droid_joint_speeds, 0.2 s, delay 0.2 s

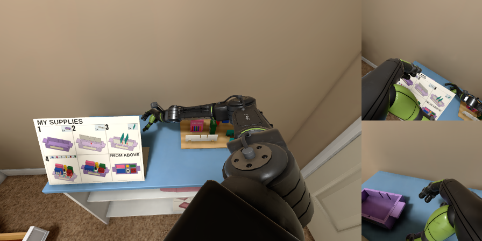R joints 50 64 -75 80 35 -12 107, 601 -384 859, 45 59 -67, 79 -61 0, 72, tips 15 3 125, 23 90 125, 6 90 125, -10 40 66, -21 39 59. L joints 99 38 -39 97 95 -90 82, 441 81 1376, -12 -77 -62, -99 7 11, 96, tips 15 12 123, 21 -106 124, 4 -106 125, -13 -107 122, -28 -104 102. Torso joints 442. Base. Head -50 43. Camera 76 -66 1417, 47 -57 -68, -77 -64 0

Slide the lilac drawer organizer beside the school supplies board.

[-0.05, -0.25, 0.19, -0.09, -0.30, -0.35, 0.21, 0.25, 0.000, 0.000, 0.000, 0.000, 0.000, 0.000, 0.000, 0.000, 0.000, 0.000, 0.000, 0.000, 0.000, 0.000, 0.000, 0.00, 0.00, 0.00, 0.01, 0.00, 0.00, 0.00, 0.00, 0.000, 0.000, 0.000, 0.000, 0.000, 0.000, 0.000, 0.000, 0.000, 0.000, 0.000, 0.000, 0.000, 0.000, 0.000, 0.001, 0.000, 0.000, 0.00, 0.00, 0.00]
